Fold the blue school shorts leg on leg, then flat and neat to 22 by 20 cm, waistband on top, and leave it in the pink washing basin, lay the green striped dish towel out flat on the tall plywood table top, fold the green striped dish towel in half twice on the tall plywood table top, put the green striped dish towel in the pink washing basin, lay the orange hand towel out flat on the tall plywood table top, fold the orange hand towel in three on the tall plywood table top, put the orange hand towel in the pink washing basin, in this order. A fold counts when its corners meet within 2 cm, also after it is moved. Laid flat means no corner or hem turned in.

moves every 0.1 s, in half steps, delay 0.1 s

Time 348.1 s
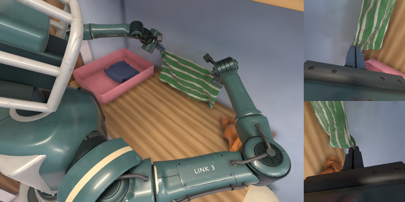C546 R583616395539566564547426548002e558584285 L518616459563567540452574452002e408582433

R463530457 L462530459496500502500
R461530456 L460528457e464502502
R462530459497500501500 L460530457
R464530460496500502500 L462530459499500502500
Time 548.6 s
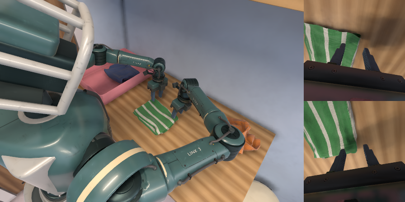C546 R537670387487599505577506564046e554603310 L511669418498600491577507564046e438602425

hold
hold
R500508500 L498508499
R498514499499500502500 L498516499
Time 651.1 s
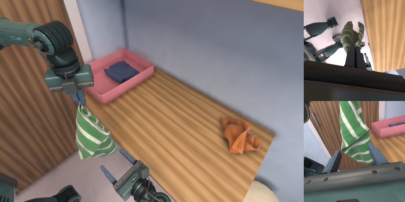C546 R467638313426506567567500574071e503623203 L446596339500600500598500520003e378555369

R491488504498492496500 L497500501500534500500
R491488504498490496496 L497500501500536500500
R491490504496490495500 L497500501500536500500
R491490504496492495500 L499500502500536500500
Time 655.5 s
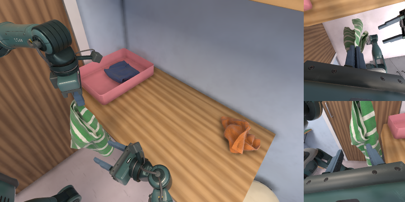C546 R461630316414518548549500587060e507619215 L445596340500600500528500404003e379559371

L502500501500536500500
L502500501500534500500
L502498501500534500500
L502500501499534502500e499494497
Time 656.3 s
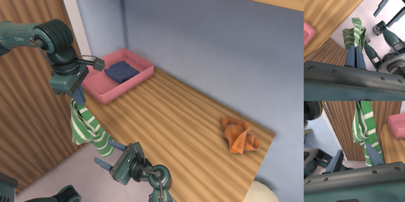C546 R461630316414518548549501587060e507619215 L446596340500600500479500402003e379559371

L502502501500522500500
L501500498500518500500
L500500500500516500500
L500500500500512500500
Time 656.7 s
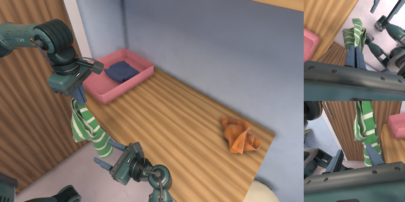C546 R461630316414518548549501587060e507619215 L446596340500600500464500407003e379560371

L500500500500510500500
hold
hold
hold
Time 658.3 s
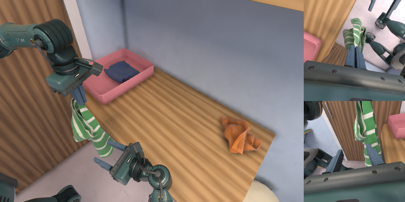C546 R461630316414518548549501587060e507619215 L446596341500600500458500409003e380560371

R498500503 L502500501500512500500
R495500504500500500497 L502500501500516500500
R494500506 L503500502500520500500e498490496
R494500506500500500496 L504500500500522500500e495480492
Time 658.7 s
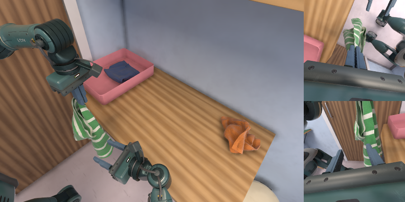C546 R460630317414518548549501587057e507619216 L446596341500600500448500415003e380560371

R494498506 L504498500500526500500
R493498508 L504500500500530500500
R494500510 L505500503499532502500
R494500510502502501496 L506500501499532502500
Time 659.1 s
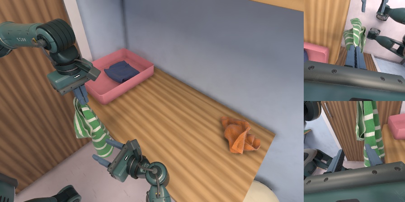C546 R459630319414518548549501587056e508620217 L447596341500600500431500427003e380559371

R493500508 L506500501500534500500
R491498507 L506500501500534500500
R492498509 L505500503500534500500
R492500509501500498497 L506500501500532500500e500492496
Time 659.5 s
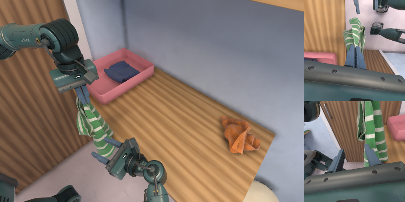C546 R457630320414517549549500587052e507620219 L449596341500600500415500447003e382561371

R495500509 L506500501500532500500
R493500508 L506498501500532500500
R493500508 L503500502500528500500
R494500506499500502497 L503500502500524500500e499494497
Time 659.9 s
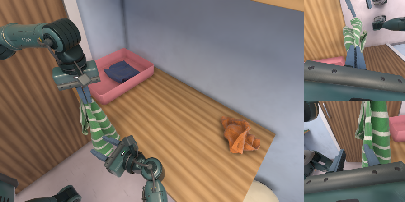C546 R456630322414517549549499587049e507621221 L450596342500600500406500467003e383561370

R495498504 L504500500500520500500
R497500505500500500500 L503500499500518500500
R497500505 L502502501500514500500
L502500501500510500500
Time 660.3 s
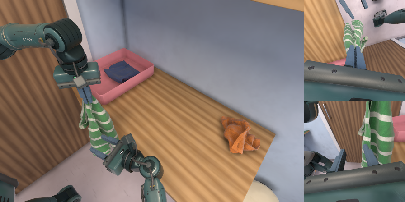C546 R455630323414517548549500587046e507621222 L450596342500600500402500480003e383560370

hold
hold
hold
hold
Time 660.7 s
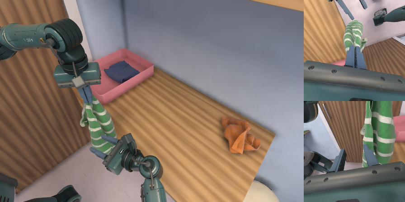C546 R455630323414517548549500587046e507621222 L451596342500600500402500481003e383560370

hold
hold
hold
hold
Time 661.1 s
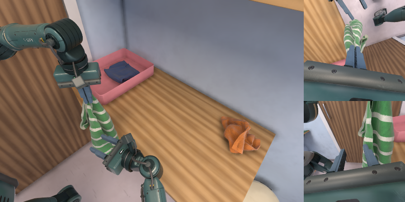C546 R455630323414517548549500587046e507621222 L451596342500600500402500481003e383560370

hold
hold
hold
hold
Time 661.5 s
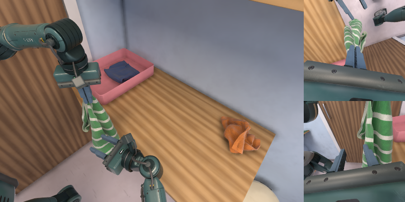C546 R455630323414517548549500587046e507621222 L451596342500600500402500481003e383560370

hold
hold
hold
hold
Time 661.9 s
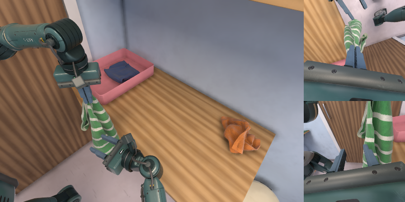C546 R455630323414517549549500587046e507621222 L451596342500600500402500481003e383560370

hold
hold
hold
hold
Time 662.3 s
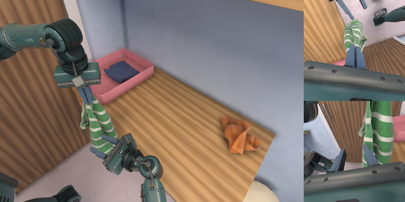C546 R455630323414517548549500587046e507621222 L451596342500600500402500481003e383560370

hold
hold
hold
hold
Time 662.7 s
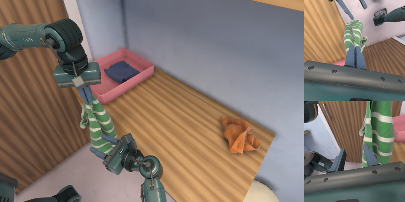C546 R455630323414517548549500587046e507621222 L451596342500600500402500481003e383560370

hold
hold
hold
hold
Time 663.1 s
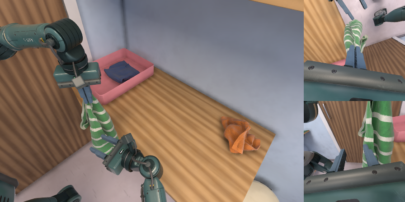C546 R455630323414517548549500587046e507621222 L451596342500600500402500481003e383560370

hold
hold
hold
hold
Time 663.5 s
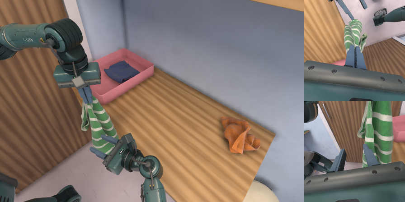C546 R455630323414517548549500587046e507621222 L451596342500600500402500481003e383560370

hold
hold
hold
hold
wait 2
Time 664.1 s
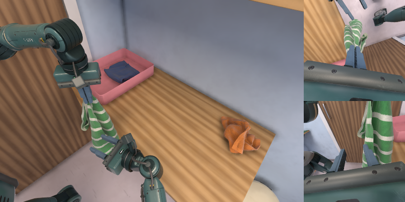C546 R455630323414517548549500587046e507621222 L451596342500600500402500481003e383560370

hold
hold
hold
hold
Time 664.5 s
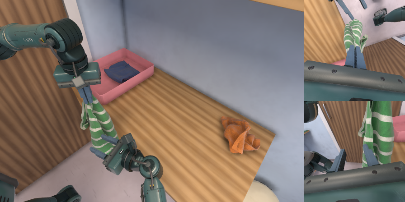C546 R455630323414517548549500587046e507621222 L451596342500600500402500481003e383560370

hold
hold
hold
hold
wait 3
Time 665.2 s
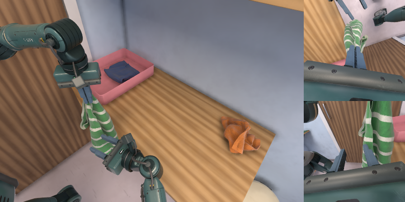C546 R455630323414517548549500587046e507621222 L451596342500600500402500481003e383560370

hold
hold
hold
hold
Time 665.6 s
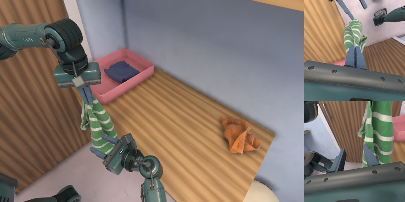C546 R455630323414517548549500587046e507621222 L451596342500600500402500481003e383560370

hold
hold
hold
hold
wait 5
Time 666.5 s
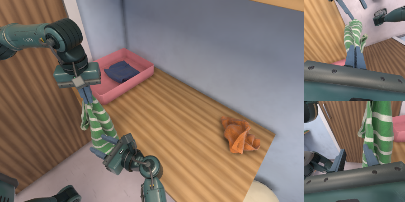C546 R455630323414517548549500587046e507621222 L451596342500600500402500481003e383560370

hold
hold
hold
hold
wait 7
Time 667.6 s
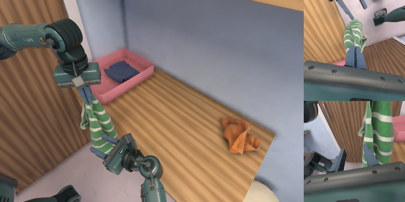C546 R455630323414517548549500587046e507621222 L451596342500600500402500481003e383560370

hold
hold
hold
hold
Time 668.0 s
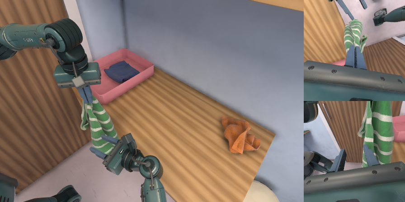C546 R455630323414517548549500587046e507621222 L451596342500600500402500481003e383560370

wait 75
R496500502500502500500
R492500505498504499500
R490500508499506497500
R489500510499508497497
R484500511497512498500
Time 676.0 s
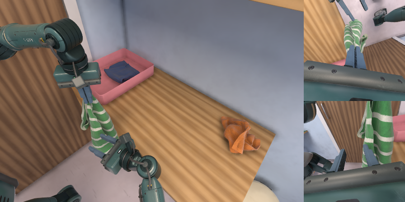C546 R453630325416518551552500585046e508621222 L451596342500600500402500481003e383560370

R480500514498514496500
R479500515498514496500
R478500517498516496497e507482504
R477500519496516495500
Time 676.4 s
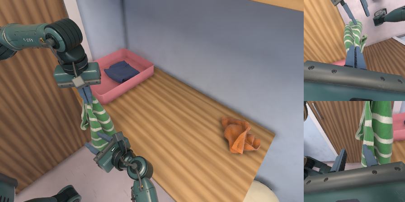C546 R449630328422522559560500580040e508618222 L451596342500600500402500481003e383560370

R477500519496516495500
R477500519498514496500
R479502520498512499500
R479504520498508499500
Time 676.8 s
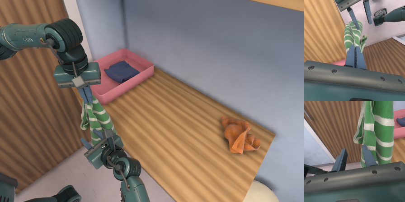C546 R445630332430525566569500573040e510614226 L451596342500600500402500481003e383560370

R479504520
R479506520
R480508521
R481508519
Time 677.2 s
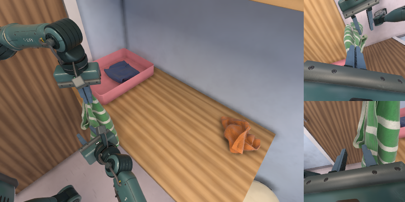C546 R440631336431526568570500571040e510613232 L451596342500600500402500481003e383560370

R484508516
R485506514
R488506512
R492506509
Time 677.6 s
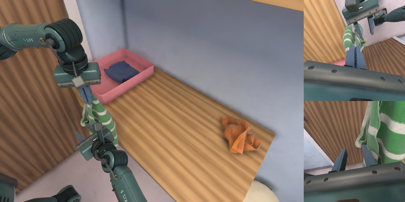C546 R437632340431526568570500571040e509613237 L451596342500600500402500481003e383560370

R494504506
hold
hold
R500500500
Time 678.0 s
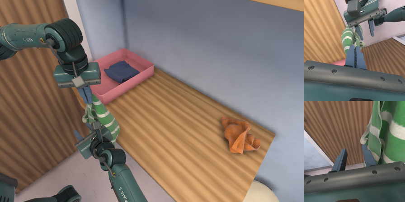C546 R436633341431526568570500571040e509613238 L451596342500600500402500481003e383560370

hold
hold
hold
hold
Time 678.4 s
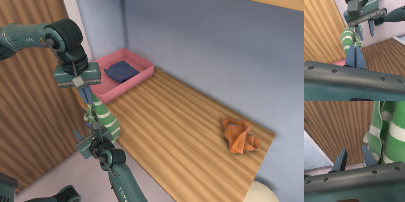C546 R436633341431526568570500571040e509613238 L451596342500600500402500481003e383560370

hold
hold
hold
hold
